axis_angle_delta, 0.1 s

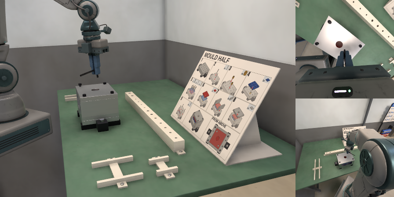R 278 -283 1058, 5 0 -100, 2 -100 0, 5. Base. Camera -532 -1006 1263, 82 50 -29, 51 -86 -3

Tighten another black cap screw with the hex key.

position: 0.4 5.5 0.0; rotation: 0.03 -0.27 0.96 9.3; gripper: 0.0
base: 0.0 0.0 0.0
